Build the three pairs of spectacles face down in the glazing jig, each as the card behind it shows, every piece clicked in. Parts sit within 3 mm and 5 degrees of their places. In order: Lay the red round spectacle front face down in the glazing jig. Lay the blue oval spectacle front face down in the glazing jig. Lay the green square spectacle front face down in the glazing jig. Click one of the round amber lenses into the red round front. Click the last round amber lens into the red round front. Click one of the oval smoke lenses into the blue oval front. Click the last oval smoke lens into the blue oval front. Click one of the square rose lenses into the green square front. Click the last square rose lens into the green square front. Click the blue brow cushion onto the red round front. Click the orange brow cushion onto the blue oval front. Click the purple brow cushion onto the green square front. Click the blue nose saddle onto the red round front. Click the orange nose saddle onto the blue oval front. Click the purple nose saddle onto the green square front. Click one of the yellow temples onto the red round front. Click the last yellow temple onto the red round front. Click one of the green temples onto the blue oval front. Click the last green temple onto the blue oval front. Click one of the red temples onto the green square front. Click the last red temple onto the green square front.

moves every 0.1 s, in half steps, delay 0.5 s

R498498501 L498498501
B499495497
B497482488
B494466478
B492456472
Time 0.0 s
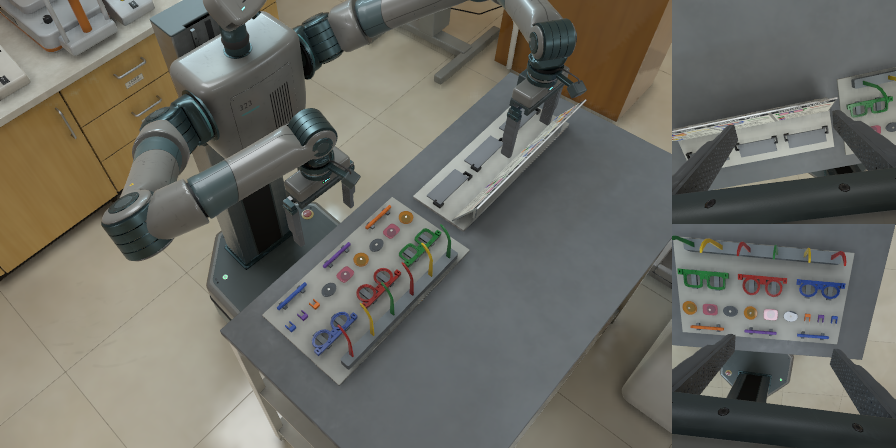C555 R476757437500600500427500432128e399705403 L589756491500600500427500432128e567703572

B491454470
B492461474
B495475484
hold
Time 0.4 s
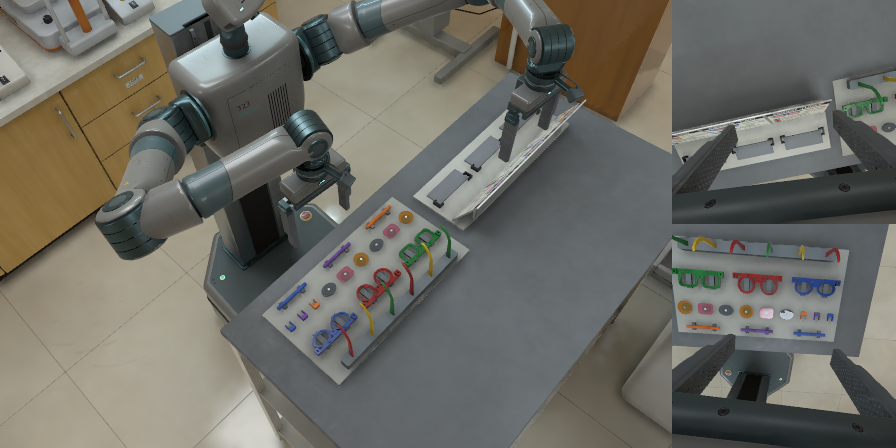C555 R471757435499600500425499433128e395705401 L586757486499600500426499433128e565703569

hold
hold
hold
hold
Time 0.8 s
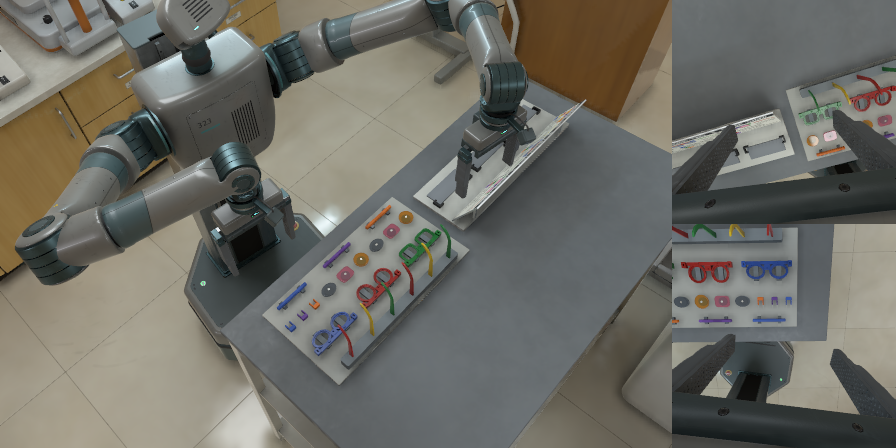C555 R442758419501600501420501440128e367705394 L560755460501600501420501440128e550703546

L486492497
hold
hold
hold
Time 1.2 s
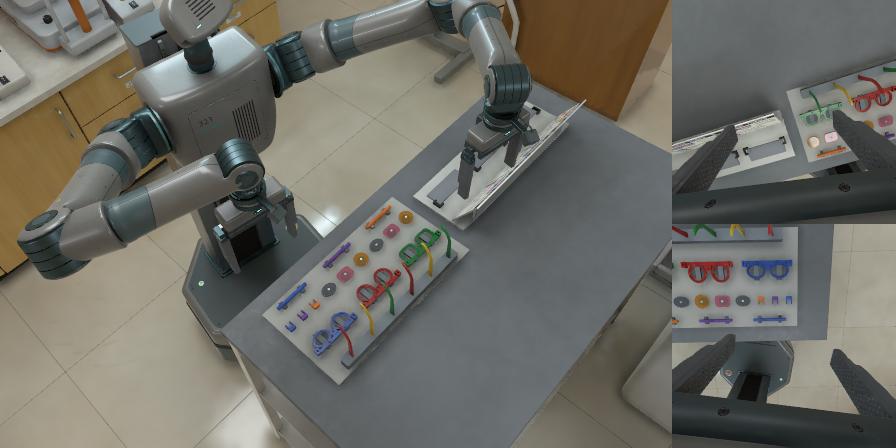C555 R445757420499600500420500440128e364705393 L563757462499600500420500440128e549703545

hold
hold
hold
R497496502 L497494502
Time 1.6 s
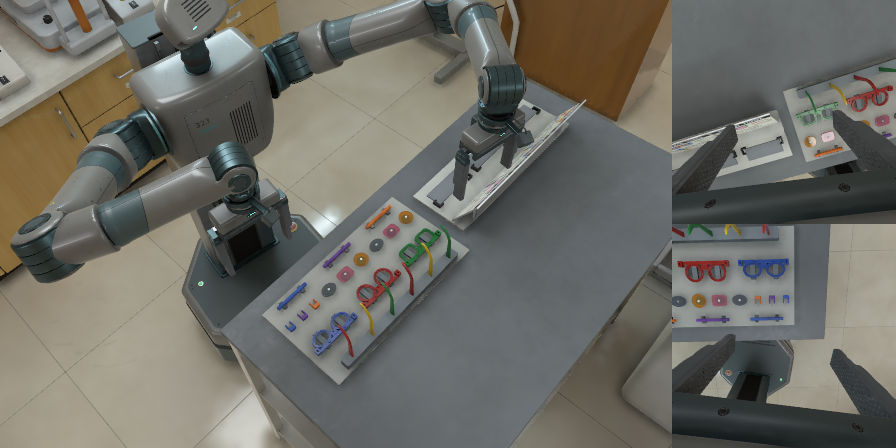C555 R443757419500600500420500440128e364705393 L561756461500600500420500440128e548703544

R498484501e503490498 L498484501e500488493
R498468501e503472498 L498468501e500472493
R498448501e504454500 L498448501e499454491
R497434502e503444501 L497432502e496444490
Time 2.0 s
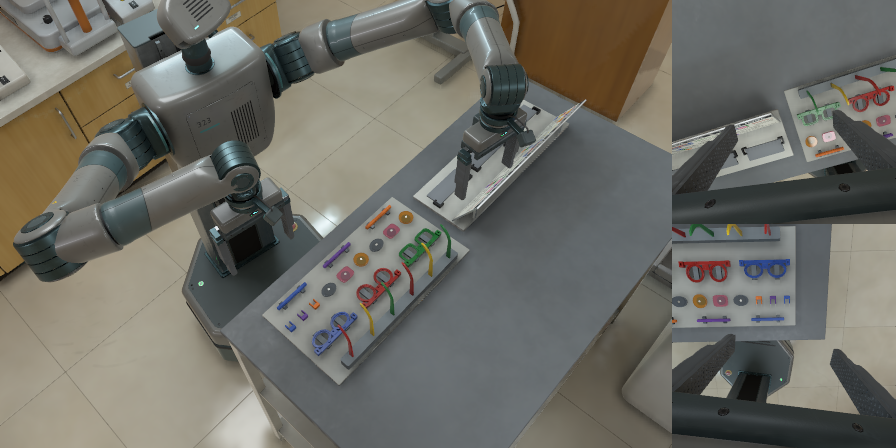C555 R443757420500600500420500440128e364705393 L561756461500600500420500440128e548703545

R497430502e504442502 L497430502e496442490
R497434502e503444501 L497434502e497444492
R498442501e504448500 L498440501e499446491
R498444501e503448498 L498442501e500446493
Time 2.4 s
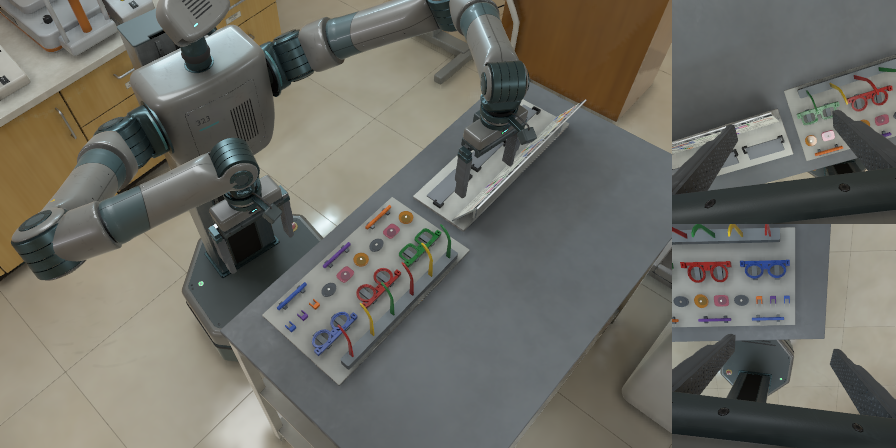C555 R443754420500600500420500440128e364701393 L562752461500600500420500440128e548699545

R498444501e503448498 L498442501e500446493
R497444502e503446498 L497442502e500446493
R497450502e502448496 L497448502e501448494
R497464502e502458496 L497462502e503458493
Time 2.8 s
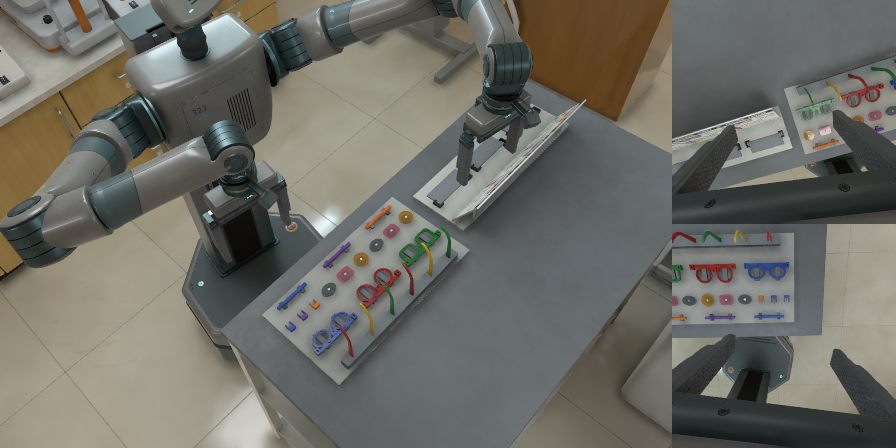C555 R443744420500600500420500440128e364694394 L561743461500600500420500440128e548692544

hold
hold
hold
hold
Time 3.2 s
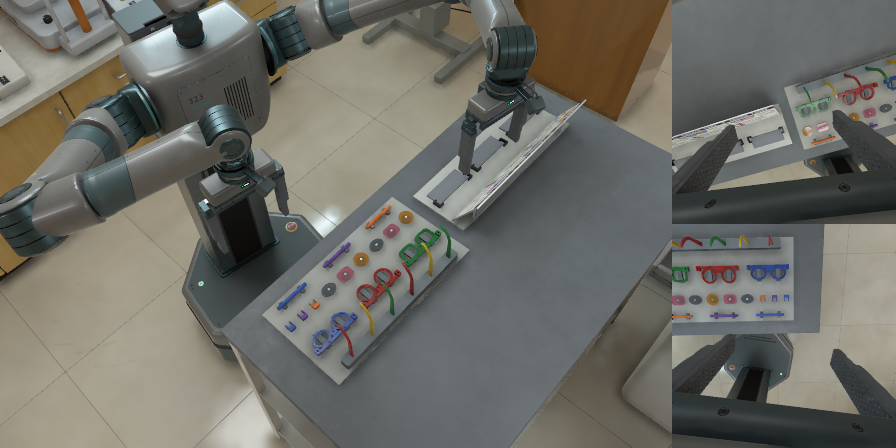C555 R443735420500600500420500440128e364683394 L561733461500600500420500440128e548682544

hold
hold
R483502492500504500500 L485510498500508500460
R467510478500510500500 L472524494500516500460
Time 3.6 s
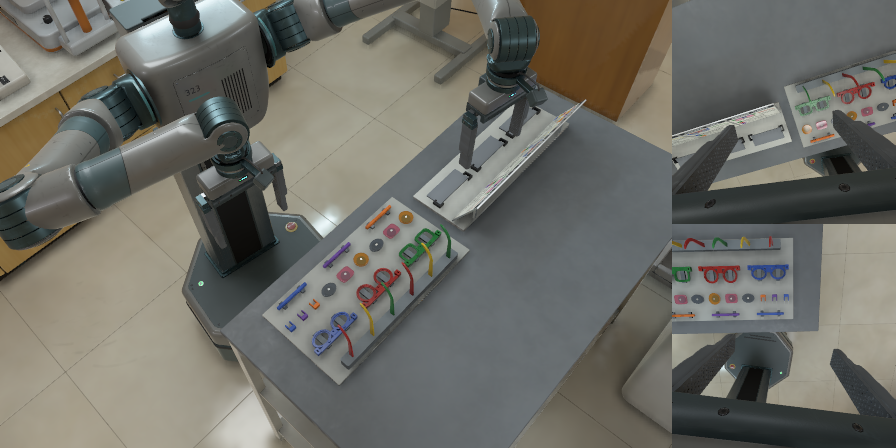C555 R443733420500600500420500440128e364680393 L561731461500600500420500440128e548678545

R443524458500518500500 L453548490500530500460
R420534442500526500500 L435566484500540500460
R401542430500530500500e393544488 L419582481500548500467e510530486
R390546421500532500500e380548491 L409594480500550500500e509532480
R385550417500532500500e376550499 L404600480500552500500
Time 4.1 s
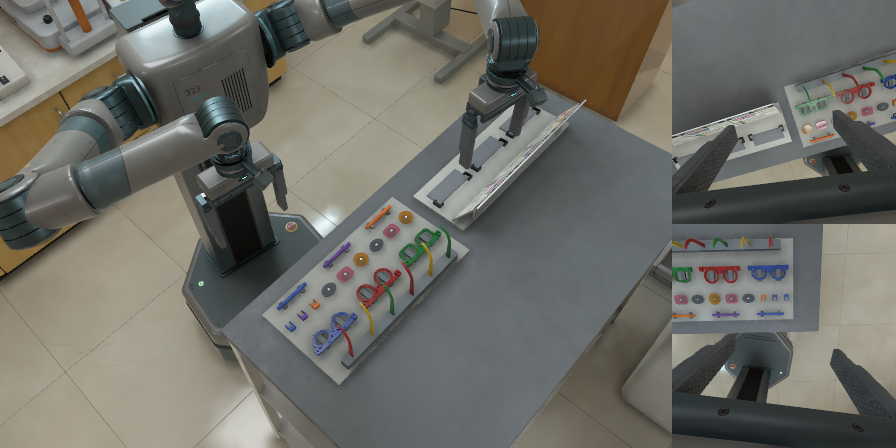C555 R443733419500600500420500441128e362681393 L561732461500600500419500441110e549679545

R383550418500532500500 L404602480498552501500
R383552418500532500500 L404604480498552501500
R385550417500532500500 L404604480498552501500
R385550417498532501500 L403604479498552501500
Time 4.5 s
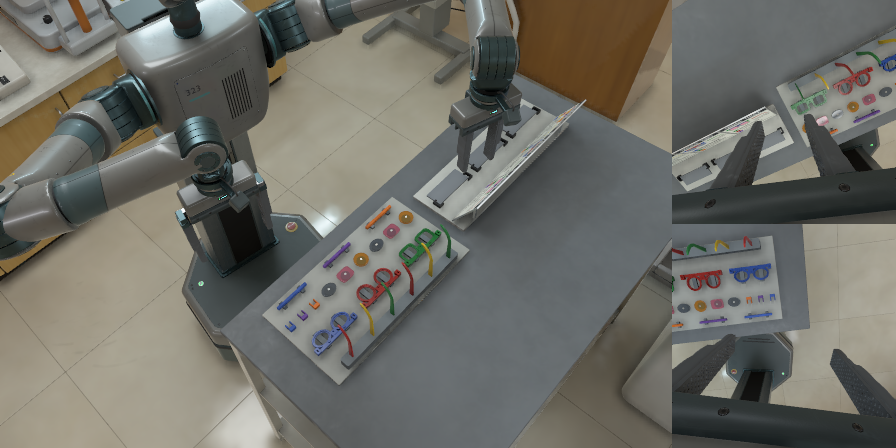C555 R433737412500600500413500450128e352685391 L553741459500600500410500456054e550682544

R383550418498532501500e397554525 L403604479500552500500e497542440
R384552420498532501500e404550528 L403604479500552500500e492540436
R386550419498532501500e409548532 L404604480500552500500
R391548422498532501500e421544532 L404604480498552501500
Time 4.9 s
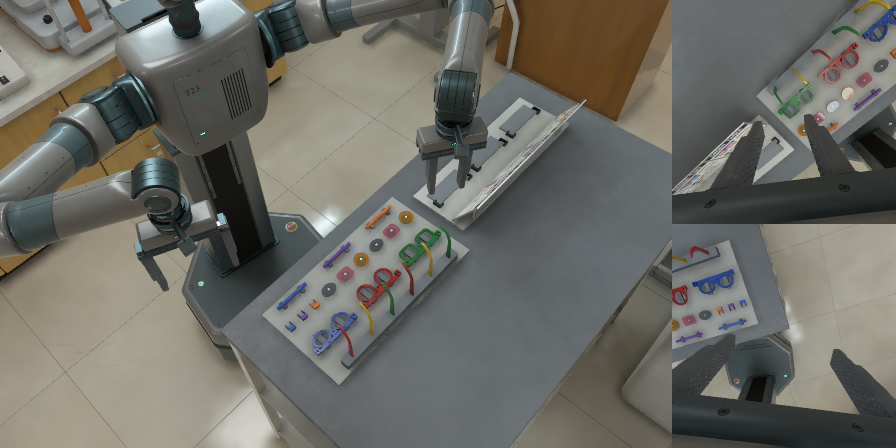C555 R415745399501600501406501466128e332693391 L539757456501600500402501483054e551687540

R399544427500532500500 L404604480499550503500
R417536441500528500500 L406604479499550503500
R439526456498522501500 L411602472499552503500
R463514476498514501500 L433594450498552501500
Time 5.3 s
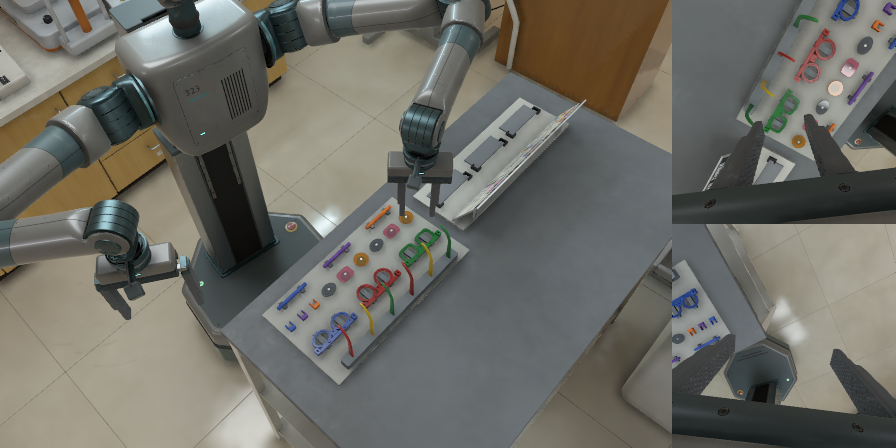C555 R395755384501600501401501484128e311704396 L522775451501600500401501514054e551695529

L459584432498550501500
L486586433498544501500e468562428
R498498501 L500590448498534501500e474560445
L507584470497522499500
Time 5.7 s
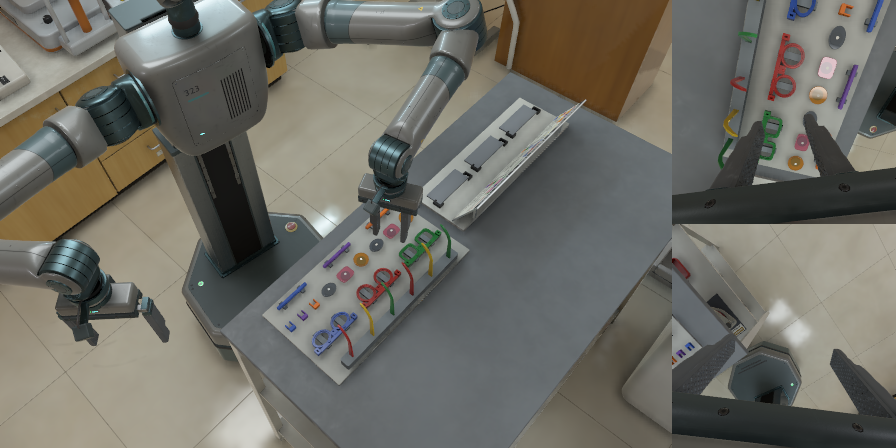C555 R382761373501600501400501499128e302709400 L509790448501600500407500538054e549701520

L506566487
L504540495
hold
hold
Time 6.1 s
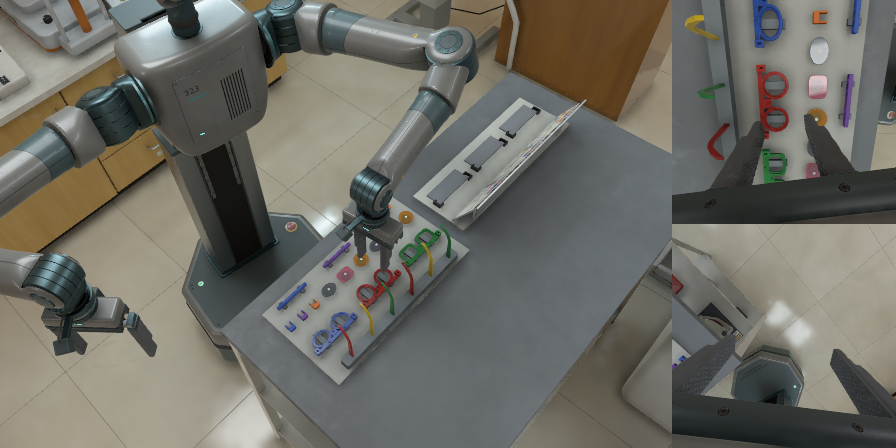C555 R377763370501600501400501505128e299711402 L501806438500600501423499563054e543713506

L501502502500500500500
hold
hold
L499498503
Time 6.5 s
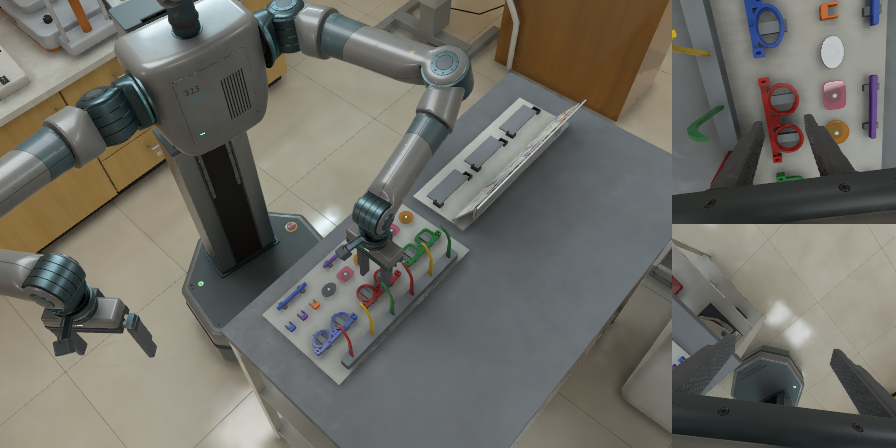C555 R377763370501600500400501505128e299711402 L501816435500600500427500569054e542718504

hold
R500496504 L498496504
R502494506 L499494506
hold
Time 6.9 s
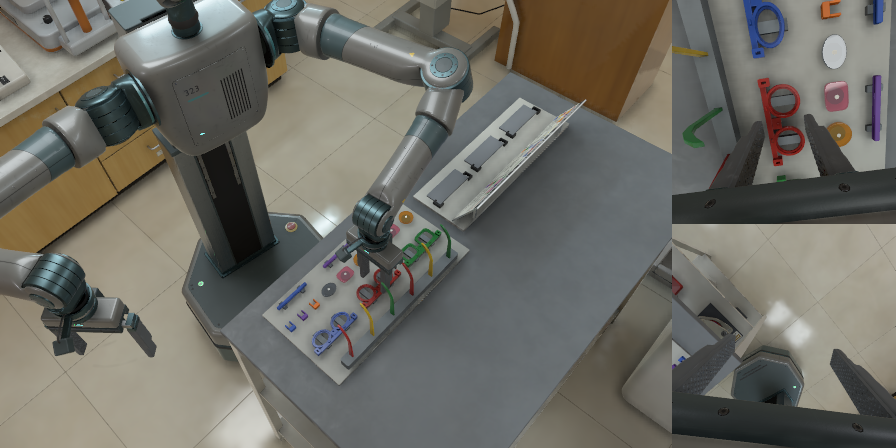C555 R377763370501600500400501505128e299711402 L501817435500600500427500569054e542719503

hold
hold
hold
L504508500
L509518499
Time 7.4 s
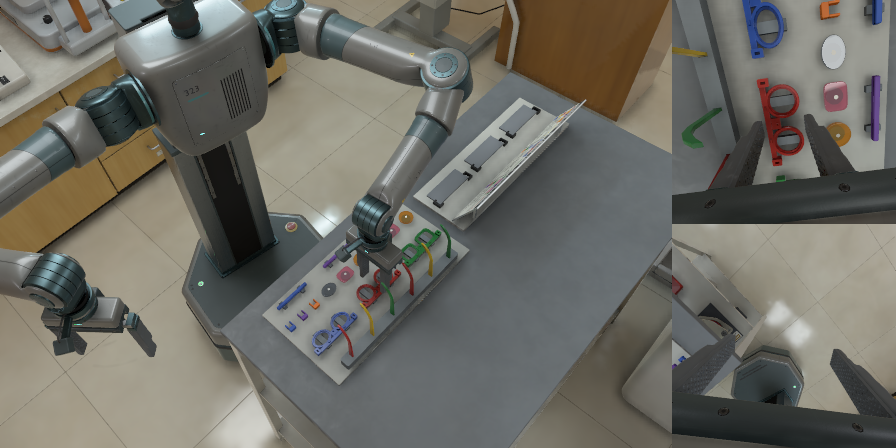C555 R377763370501600500400501505128e299711402 L501817435500600500427500569054e543719504

L509526499
L507528500
L503524501
L501518502
hold
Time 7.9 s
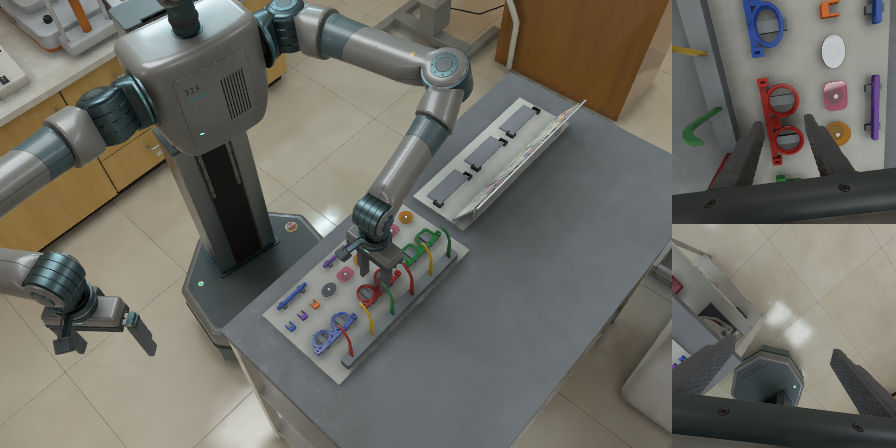C555 R377763370501600500400501505128e299711402 L502818435500600500427500569054e543719503

hold
hold
L501500502500500500485
hold
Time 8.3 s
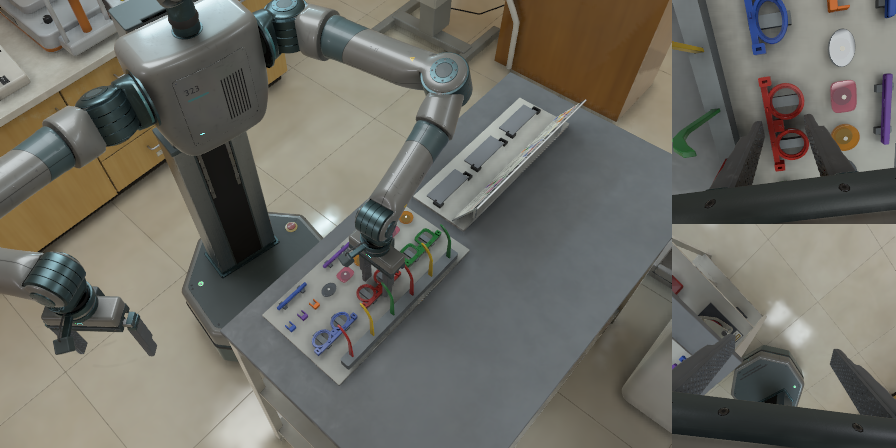C555 R377763370501600500400501505128e299711402 L502822435500600500427500569054e542722503

hold
hold
L500498504
hold
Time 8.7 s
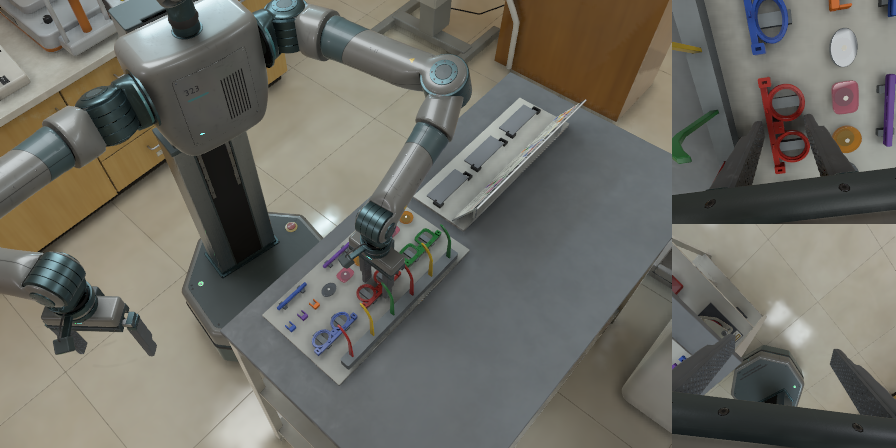C555 R377763370501600500400501505128e299711402 L503822434500600500427500569054e542723503

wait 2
L499484503500500500460
L502468506500500500460
L515452519500500500460
L531448542e524466542
L555456571e541464576
L574470597
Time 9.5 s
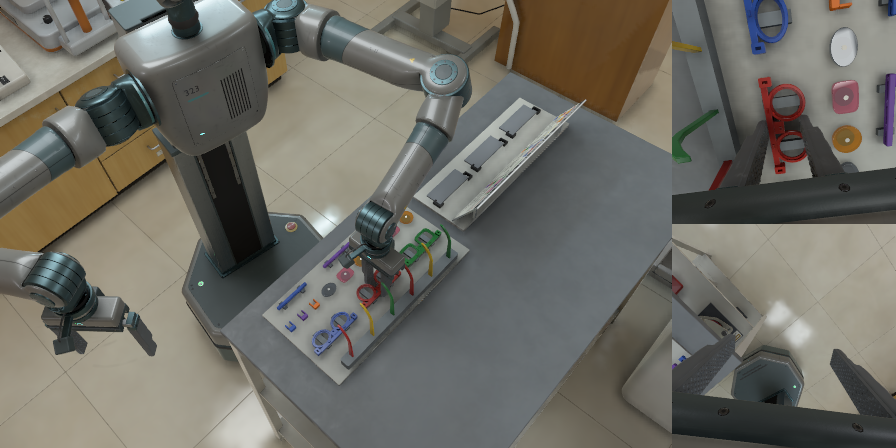C555 R377763370501600500400501505128e299711402 L503822435500600500427500569042e542723503

L587482613
L593490619
L595496622e548498631
L595498622e541496635
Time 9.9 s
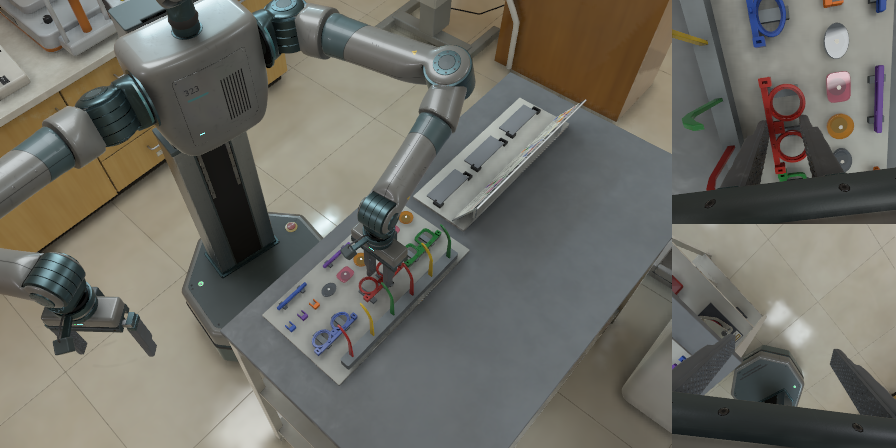C555 R377763370501600500400501505128e299711402 L506815439500600500427500569041e546717509

L593498623e535494639
L593498623
L595498622
L595498622
